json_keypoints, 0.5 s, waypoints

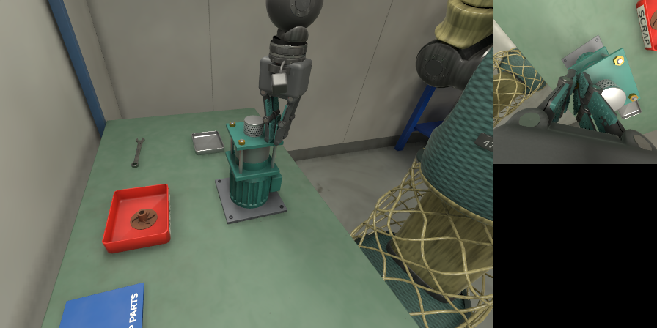R 610 -213 982, 0 1 -100, 54 -84 -1, 8. Camera 869 151 1234, -37 -70 -61, -90 43 5
{"arm": {"points": [610.4, -215.1, 1102.3, 602.3, -201.6, 982.5, 617.4, -225.1, 982.1]}}

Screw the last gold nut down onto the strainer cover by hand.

{"arm": {"points": [610.1, -213.5, 1103.1, 601.2, -196.3, 983.2, 618.9, -230.0, 983.1]}}
